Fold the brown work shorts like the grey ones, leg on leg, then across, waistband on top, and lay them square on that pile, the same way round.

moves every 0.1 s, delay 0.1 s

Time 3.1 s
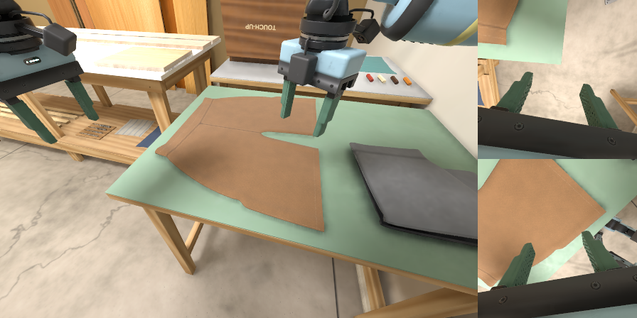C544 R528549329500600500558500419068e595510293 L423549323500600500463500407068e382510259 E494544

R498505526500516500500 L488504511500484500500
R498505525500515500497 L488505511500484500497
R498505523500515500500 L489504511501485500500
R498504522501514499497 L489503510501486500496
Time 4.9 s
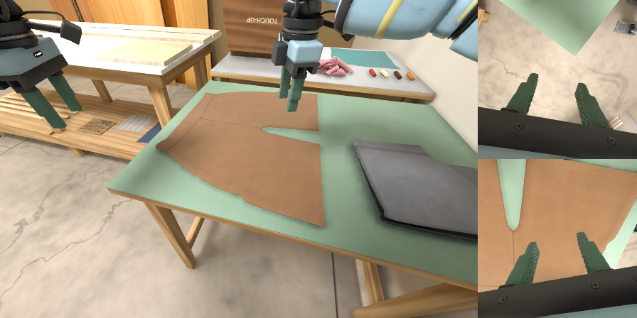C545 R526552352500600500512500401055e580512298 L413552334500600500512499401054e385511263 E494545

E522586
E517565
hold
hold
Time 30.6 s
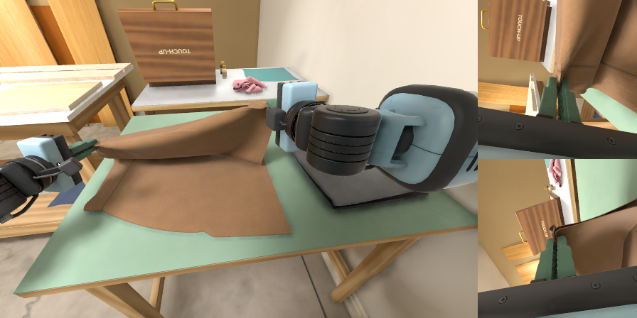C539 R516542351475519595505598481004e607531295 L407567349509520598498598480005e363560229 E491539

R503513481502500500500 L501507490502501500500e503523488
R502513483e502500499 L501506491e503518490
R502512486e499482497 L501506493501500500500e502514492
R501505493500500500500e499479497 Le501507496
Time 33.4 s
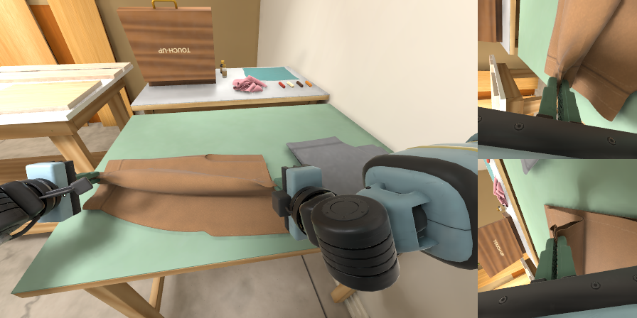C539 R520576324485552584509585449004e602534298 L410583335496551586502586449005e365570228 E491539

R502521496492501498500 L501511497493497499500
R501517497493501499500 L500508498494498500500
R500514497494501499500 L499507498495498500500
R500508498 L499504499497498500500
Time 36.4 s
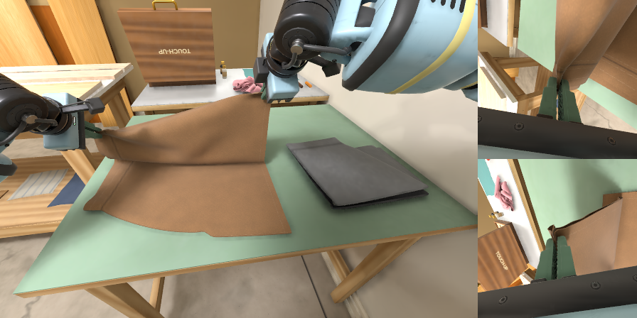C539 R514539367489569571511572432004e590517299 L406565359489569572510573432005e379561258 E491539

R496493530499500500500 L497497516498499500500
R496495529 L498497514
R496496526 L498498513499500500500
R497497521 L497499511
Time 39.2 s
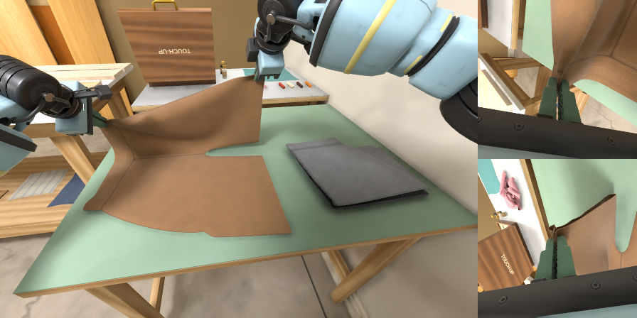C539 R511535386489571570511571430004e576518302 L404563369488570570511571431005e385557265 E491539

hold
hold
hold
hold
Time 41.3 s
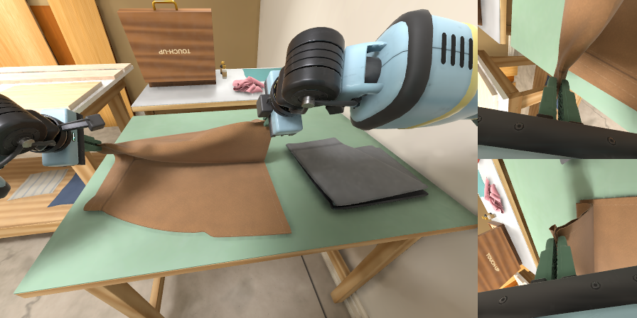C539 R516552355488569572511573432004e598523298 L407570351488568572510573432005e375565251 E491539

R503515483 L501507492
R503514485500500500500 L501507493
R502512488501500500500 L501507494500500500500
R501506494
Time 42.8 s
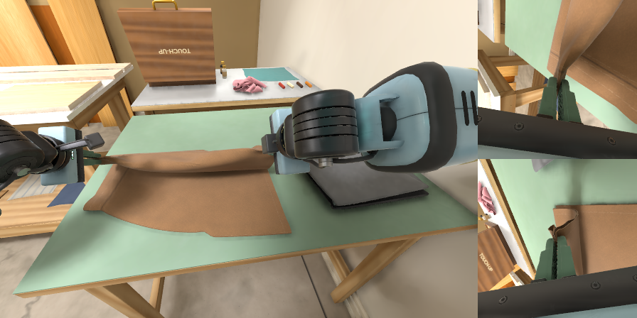C539 R518564342488567573511574434004e602526296 L408576344488567573510574434005e372567245 E491539

R503520480 L502508488
R504522479 L503509487501500500500
R504523478501501500500e501508502 L503511487
R503523479e499509502 L502512488
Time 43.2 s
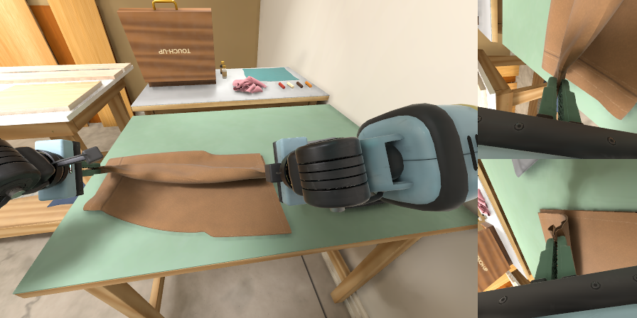C539 R519574332488566574510575435004e603530297 L409580338488565575510576436005e370568241 E491539

R503522482e499511502 L501513490500500500500e496500490
R503522484500500500500e498512502 L501513491
R503519486e499511502 L502512493501500500500e498503491
R503516488e499510502 L501511494
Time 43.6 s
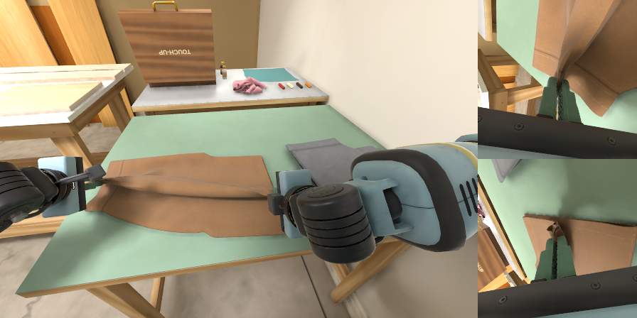C539 R520584325488565575510576436004e602536298 L410585334488565575510576436005e368570236 E491539

R502509494e500506501 L500506497
Re500501500
L500500500
R500501500500500500500
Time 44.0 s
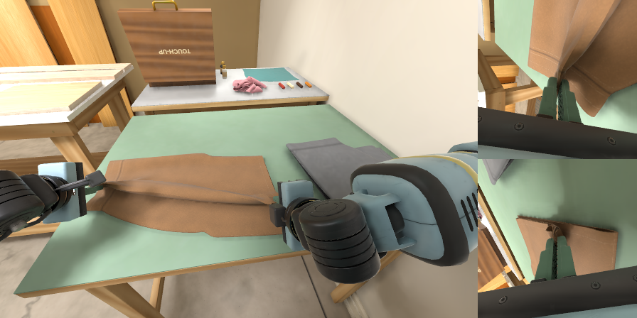C539 R521587322488565575510576436004e602538298 L410587333488564576510577436005e367571234 E491539

hold
hold
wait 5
R501499499500500500512 L500498499500499500510
R501499498499500500527 L500497499499499500525
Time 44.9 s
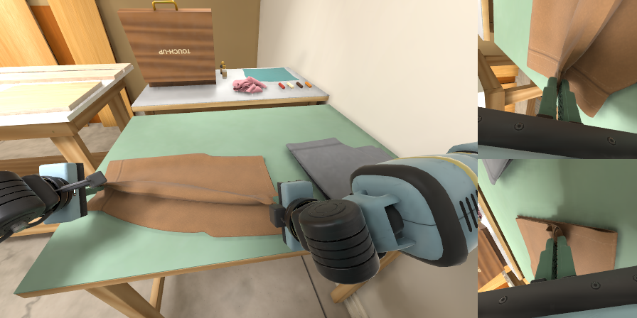C539 R521587322488565575510576436004e602538298 L411588333488564576510577436005e367571234 E491539

R501498498 L500497499
R500498499499500499500 L500497498499500500500
hold
R500500499
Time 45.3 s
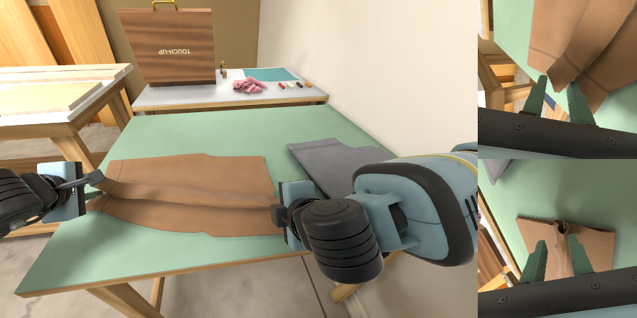C539 R521587321488565575510576435031e602538298 L410587332488565575510576436030e367570235 E491539

R501501496497500500500 L501500497497500499500
R501501492494500499500 L502500493494500499500
R501501489492500499500 L502499490493500499500
R502501487490500499500 L502500488492500499500
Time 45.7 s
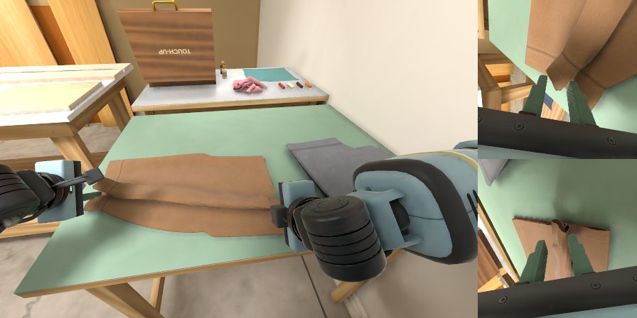C539 R522587319489569572511572432031e602537298 L411586330488569572511573432030e367569235 E491539

R502501486489500498500 L501499487491500498500
R502500485489500498500 L502498486490500498500
R502500483488500498500e501493499 L502497484489500499500
R503499482487500498500e501490498 L503496483489500498500
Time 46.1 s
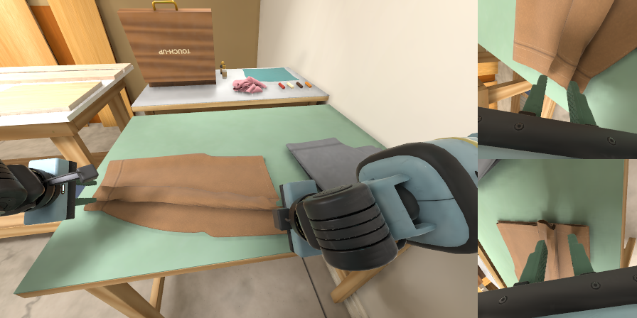C539 R523587313491580560513560421031e603535298 L412586324490578562513563423030e367567236 E491539

R503497482486500498500 L503495482489500498500
R502494482486500498500 L503494482488500498500
R502493485487500498500 L503492485488500498500
R502490491489500499500 L501489489489500498500
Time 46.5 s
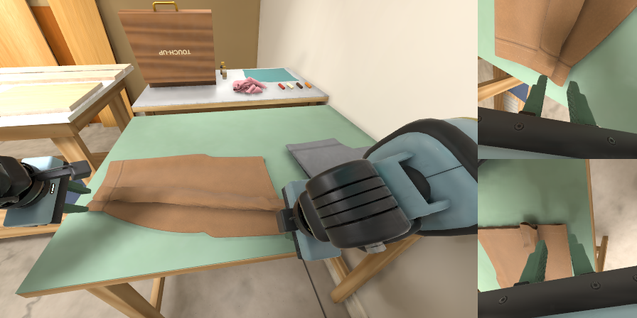C539 R524587306493589544514545412031e603533297 L413585318492587550514550415030e367565239 E491539

R501487495491500499500 L500488492490500499500e501488510
R500485498493500499500 L500486493492500499500e499482508
R500482500494500499500 L499484494493500499500e499480506
R501479500494500499500 L498482495493500499500e500480506
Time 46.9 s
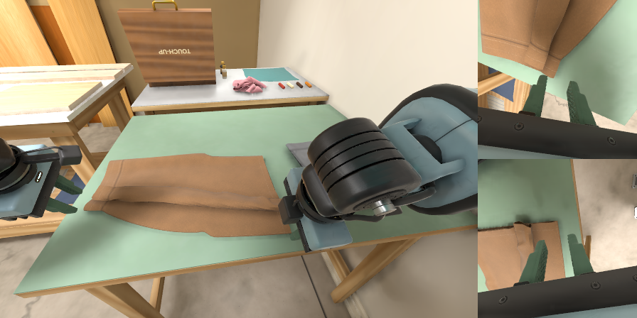C539 R524580302495596529515529405031e604529296 L413578312495594534515534407030e368558242 E491539

R501480500494500499500 L498483496493500499500e500480505
R500480501495500499500 L498483497494500499500e501481505
R500481502496500499500 L498484498495500499500e500482502
R500484502497500499500 L498487498496500499500e500484501
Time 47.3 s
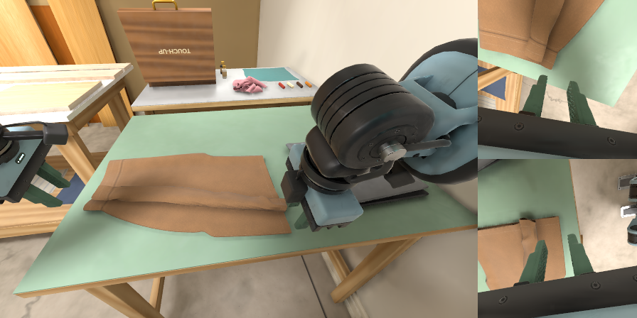C539 R525572302496598521515521404031e604525295 L413571311496597525515526404030e368549245 E491539

R500491501 L499493499e499490499
hold
R500500500
hold
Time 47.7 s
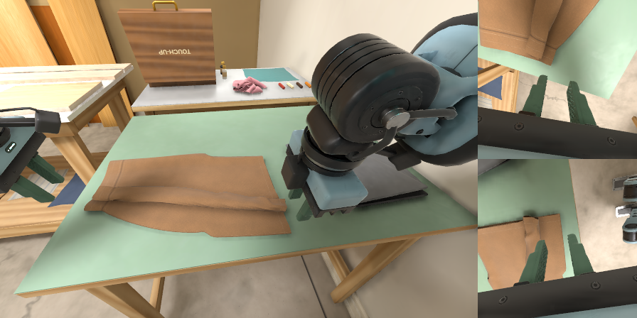C539 R525567303497598518516518403031e603523295 L412567310497598521515521403030e368545245 E491539

R499501501 L500500501
R495502505499501500500 L503501505499500500500e502496504
R491502511497502500492 L506502511498501500492e506491510
R489503515497503500500 L508503515497502500500e508490513
R487505516497503500486 L508504516497502499485e508490512
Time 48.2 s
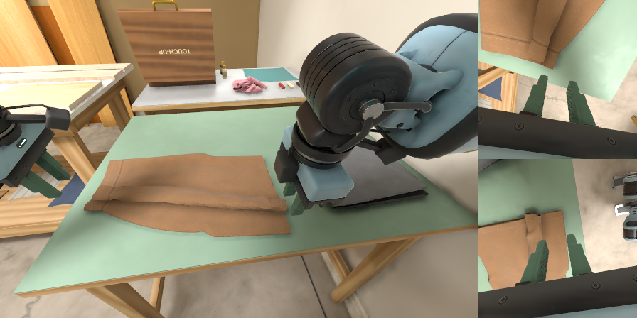C539 R522567305498599515514516402028e601523296 L413567312497598519514519403029e369543247 E491539

R485506517497504500500 L509506517497502499500e510494514
R484506519497504500494 L510507518496502500494
R483508520496504499500 L511509519496503500500
R483510521496504499500 L511509520496503499500
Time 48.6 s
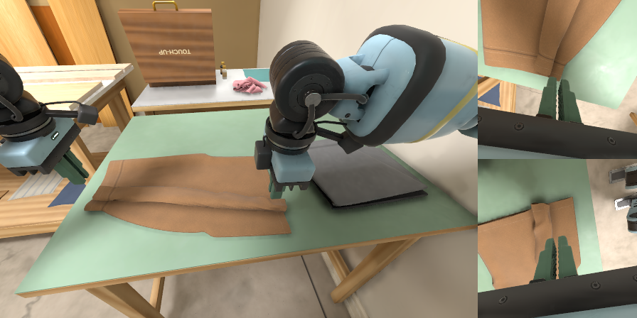C539 R515570314499600510508510401006e594525300 L418570321498599513511513401005e374541254 E491539

R482510521496504500500 L511509520496503499500
R482510522496504500500 L512510520496503500500
R481511524496505500500 L513512521496502500500
R480513525497505500500 L514513522495502500500
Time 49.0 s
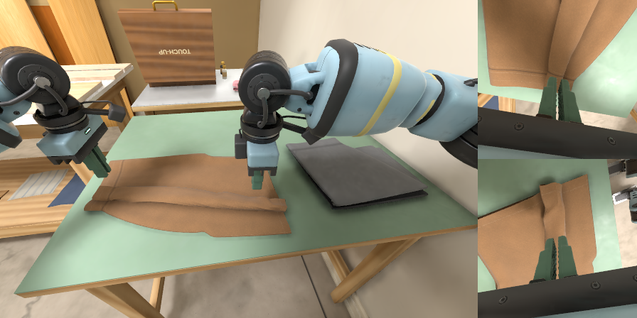C539 R507575323500600503501503400006e583528304 L423575330499600506507506400005e382542263 E491539

R480514524497504501500 L513514521495502500500
R481514522497504501500 L512514519495502500500
R486516517497505500500 L509515515495503500500
R491517511497504500500 L506517509496502500500
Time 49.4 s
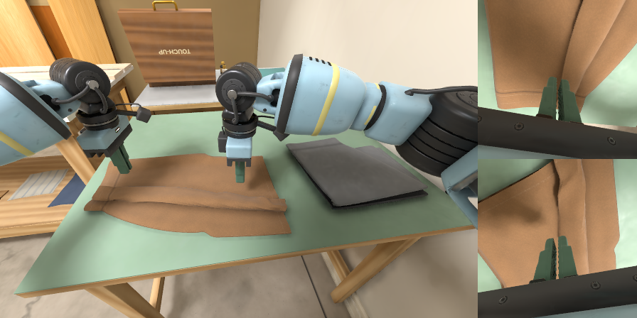C539 R498581333500600497494497400006e571532306 L429581339500600498503498400005e393543272 E491539

R495518505e494507501 L503519504498501500500
R498519502e498506501 L501519502
R500519500 L500518501
R500518500 L500517500
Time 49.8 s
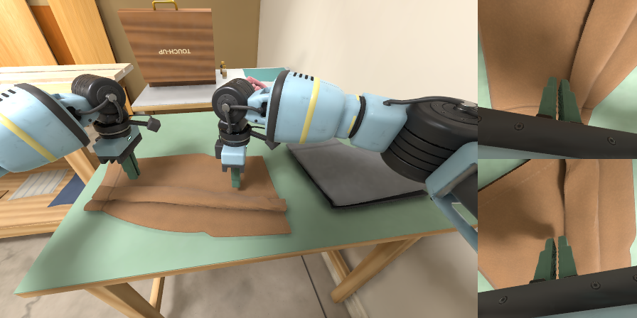C539 R497588336500600495492495400006e567536307 L430588341500600495502495400005e397546275 E491539

R500510500 L500511500
hold
hold
hold
R500502501 L499502500
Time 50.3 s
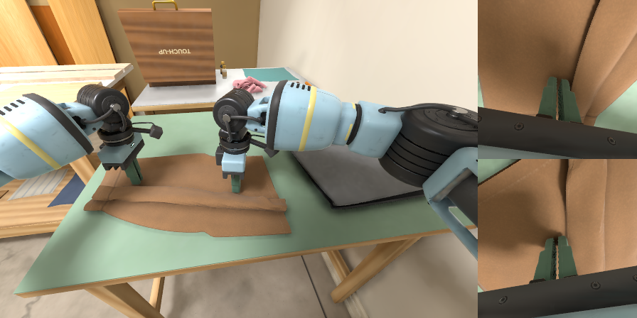C539 R496593336500600495492495400006e568538307 L430593341500600495502495400005e396548275 E491539

R500504501 L499504500
R500505501 L500505500
R500504501 L500504500
hold
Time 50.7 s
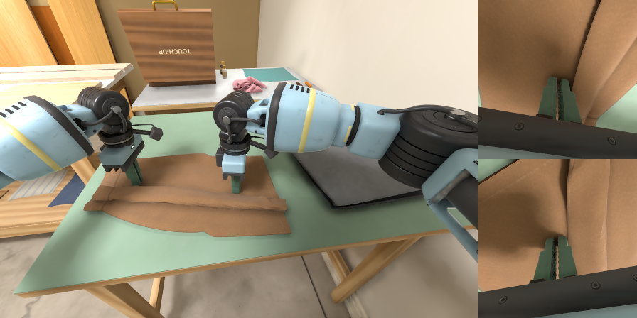C539 R496594336500600495492495400006e568539307 L430594341500600495502495400005e396549274 E491539

R500502500
hold
hold
L500503500
R500502500500501500510 L500504500500500500510
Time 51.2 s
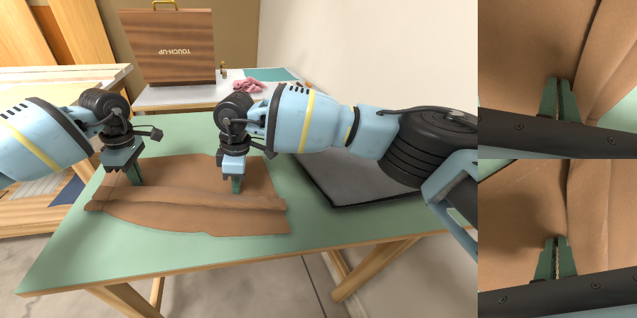C539 R496594336500600495492495400006e567539307 L430595341500600495502495400005e396549275 E491539

R500501498 L500503498
R500501496500500500517 L500502495500500500520
R500502495 L500502494
R500501494500500500510 L500502495500500500510
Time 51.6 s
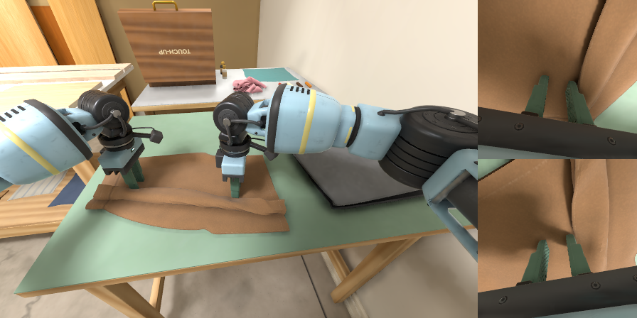C539 R496594335500600495491495400027e568539307 L430595340500600495502495400026e395550274 E491539

R499501493 L500502494
R500502494499500500511 L500502494499500500511
R500501494 L500502494
R500501495500500500511 L500502494499500500511
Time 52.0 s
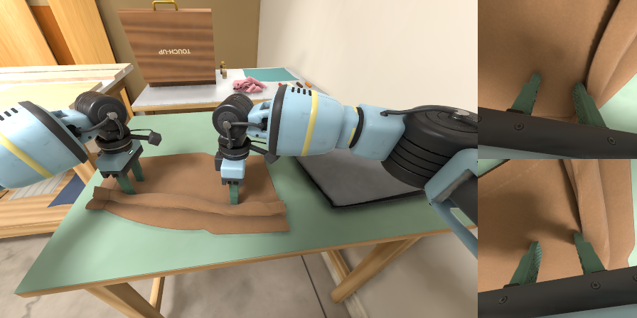C539 R496594332500600495491495400047e569539307 L430595337500600495502495400047e393550273 E491539

R499501494 L500502493
R500501494499500500510 L500502494500500500510
R500501494 L500502494
R500501494499500500511 L500502494499500500511
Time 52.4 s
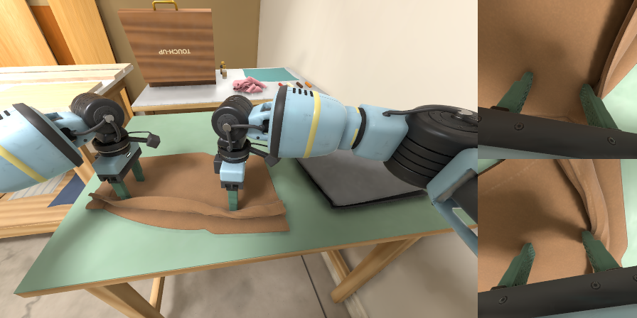C539 R496594330499600495492495400068e570539307 L430595335500600496502496400068e391550271 E491539

R499501493 L500502493
R500501494500500500510 L500502493499500500510
R500501494 L500501494
R500502494499500500511 L500502494499500500511
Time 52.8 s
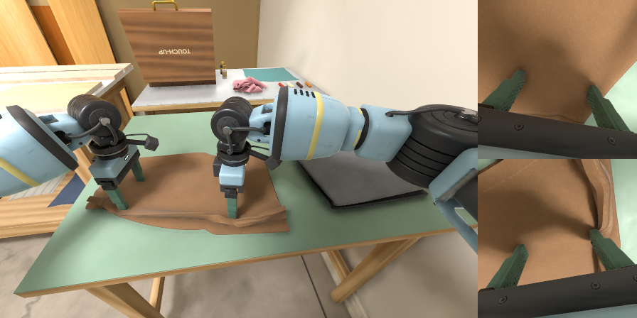C539 R496594327499600495492495400089e570538307 L430595332500600496501496400089e389551269 E491539

R499501493 L500502493
R499501494499500500510 L500501493499500500510
R499501494 L500501493
R500501495 L500502495
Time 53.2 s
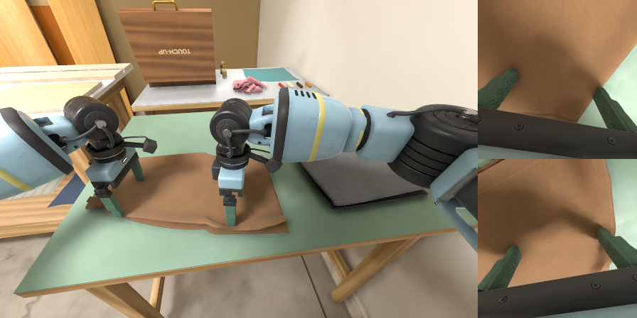C539 R495594325499600495492495400110e571538307 L430595329500600496501496400109e387551268 E491539

R500501496 L500501496
hold
hold
hold
R500494499 L500494500
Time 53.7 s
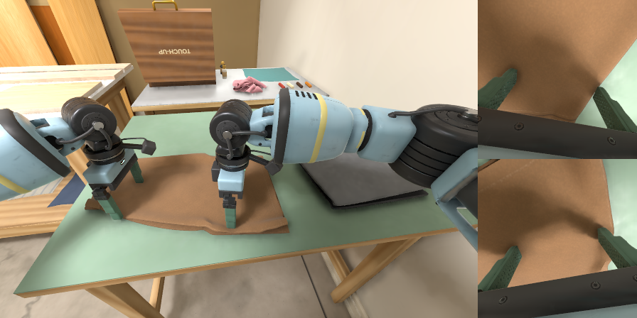C539 R495594323499600495492495400110e571538307 L430595328500600495501495400110e386551267 E491539

R500486499 L500486500
R500481500 L500481500
R500481500 L500481500500499500500
R500484500500498500500 L501485500500498500500e500489500
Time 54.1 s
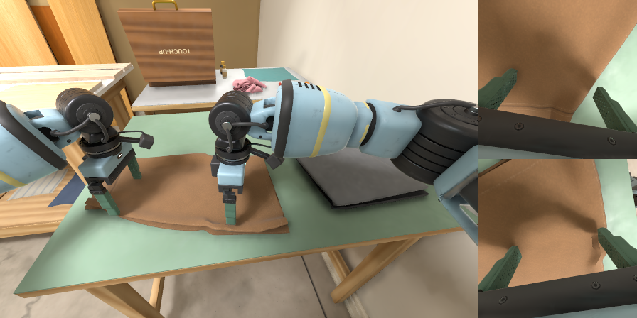C539 R496589323499600495492494400110e571536307 L430590328500600495501495400109e387549268 E491539

R500489500500496499497 L501488500500496500497e499487499
R499492500500492500500 L500490500500492500500e499491499
R499493499500488500500 L500492499500488499497e499491500
R499494498500486500500 L500493499500487499500e499492500
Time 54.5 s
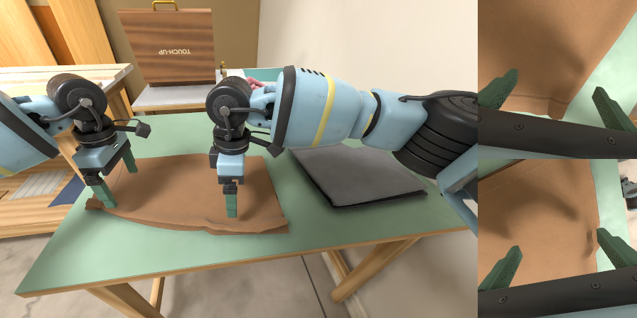C539 R495584323500600494496494400107e570533306 L430584328500600495507495400106e387544268 E491539

R498494497500485500495 L500492498500486500497
R497494496500485500500 L501492497500485500500
R497495496500485500497 L501493497500485499497
R496496495500484499500 L500494497500485499500
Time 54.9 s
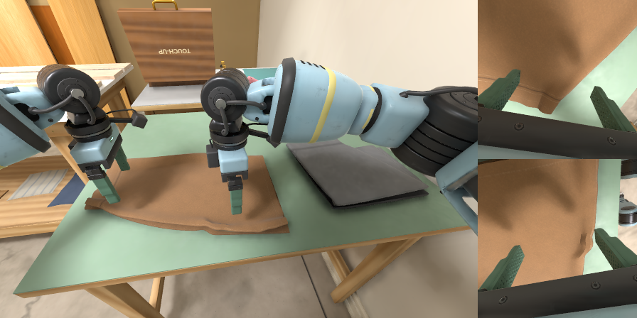C539 R494580321501600495521495402102e569532306 L430580327502600495530495405101e386541267 E491539

R495496494500483499497e495494499 L500494496499484500497
R494496493499483500500 L501494495499484500500
R494496492499483500496 L501494495500484500497
R494497491500482500500 L501495495500483500500
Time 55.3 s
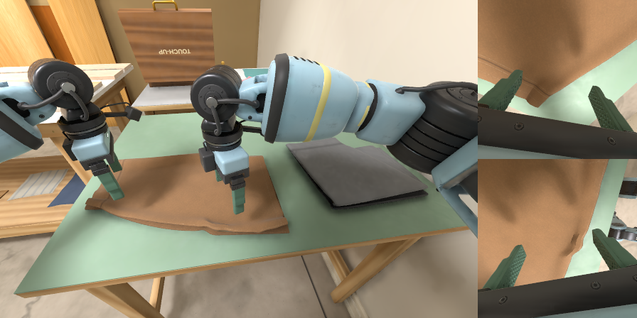C539 R492579319503600495545494411096e566531306 L431578325504600495552494415095e385541266 E491539

R493496491500482500497 L501495495500483499497
R493497490500482500500 L501496494500483499500
R492497490500482500497 L501496494500482500496
R492497490500481500500 L501496494500482500500
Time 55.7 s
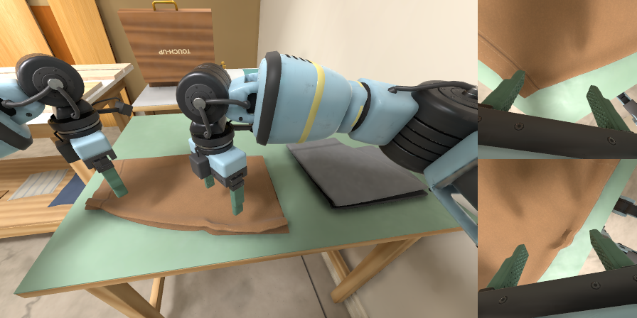C539 R490577315505600496565494424089e563531306 L431576323505600496570494429089e383540264 E491539

R492497489500482500496 L501497494500483499497
R492498489500482499500 L501497494500483499500
R491498489499481499497 L501498494499482500496
R491497490499482500500 L501498495499482500500
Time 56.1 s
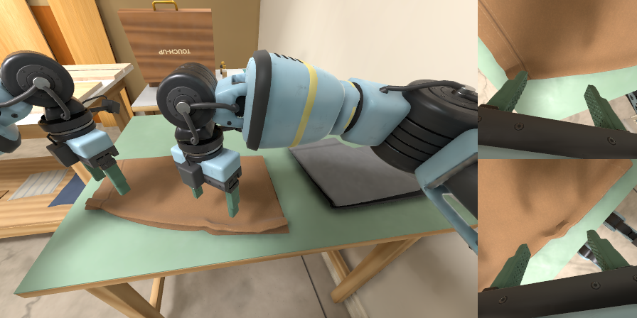C539 R486576310507600498586493449082e559530306 L431574320507600498588493453082e381540262 E491539

R492497490500482500496 L501498496500483500497
R492497489500482500500 L502498496500483500500
R492498489500482500497 L503498495500483499497e497497497
R491498489499482500500e491498497 L504499495500483499500e497497497
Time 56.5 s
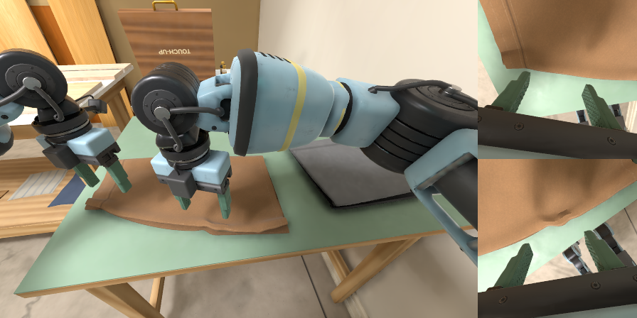C539 R482575305507600500597493475075e555530306 L432573318507600499597493479075e380540261 E491539

R491497488499483500497e490496499 L504499496500483500496e498496497
R491497488500483500500e490497499 L505498496500484500500e499496498
R490499487500483500497e489493497 L506499496500484499497e500498500
R490499488500484500500e490493497 L506500496500485499500
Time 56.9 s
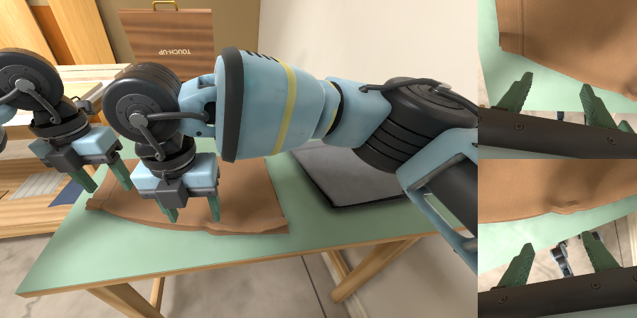C539 R479574301508600501600492499069e551529305 L434573316508600501600492502068e379538260 E491539

R490498488500484500497e489496497 L506499496500485500497
R490498488500485500500 L507499496500485500500
R491499488500486499497 L507500496499486500500
R491498488500486500500 L507498497500487499500
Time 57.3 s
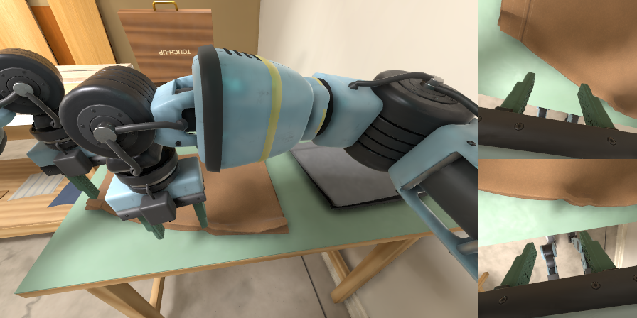C539 R474573295508600503597492524063e546527303 L436573315508600503596492525062e379538260 E491539

R491498488499487500500 L507499497500487499496
R491499489499487500500 L506500497500488500500
R491499490500488500496 L506500498500489500500
R492499490500489500500 L505500498499490500500
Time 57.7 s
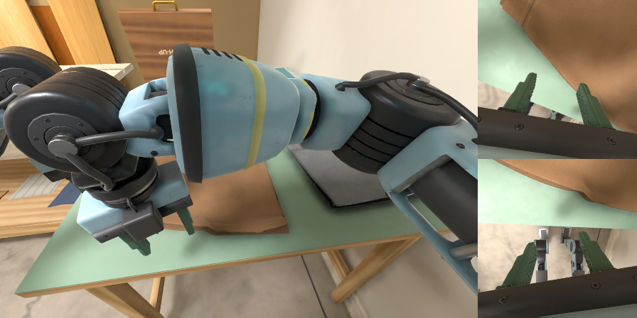C539 R470572289507600504588492546060e542527302 L440572313507600505588491547058e379537260 E491539

R493499490500490500500 L505500497499490500496
R493500491500491500500e492494496 L505500497500491500500
R494500493500492500500e494492496 L504500498500492500500
R496499496500495500500 L502500499
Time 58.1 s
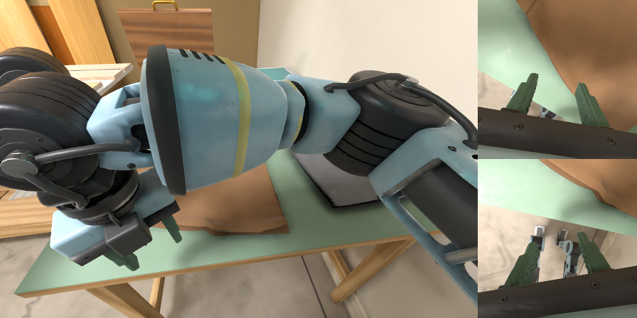C539 R467572285507600506580491559056e538526301 L442572312507600505580492560054e380536261 E491539

hold
hold
hold
B500501499
B501504497
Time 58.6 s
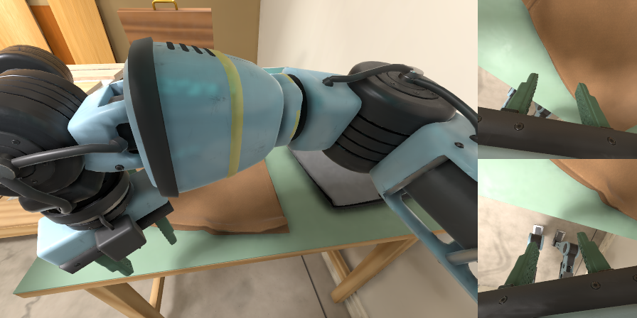C539 R466571283507600506577491563056e537524300 L443571311506600505578492563054e380536261 E491539

L500500500 B502508494
B502513491
B503517489
B504521486
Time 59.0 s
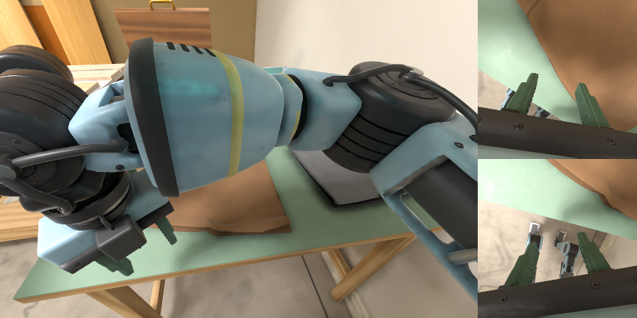C539 R466571283506600506577491563056e537524300 L443571311506600505578492563054e381536261 E491539

B505524483
R500501500 B505527481
B506530479
B506532477
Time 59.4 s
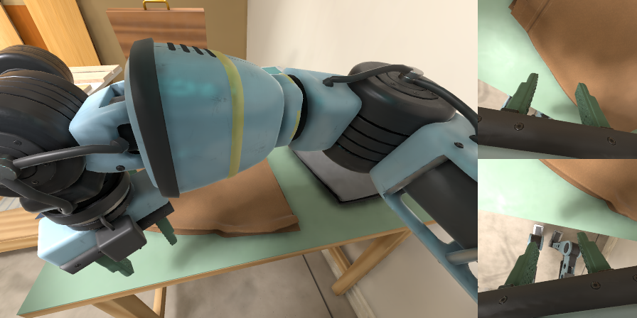C539 R466572283506600506577491563056e538524300 L443571311506600505578492563054e382536260 E491539

B507534476
B507535475
B507536474
B507537474
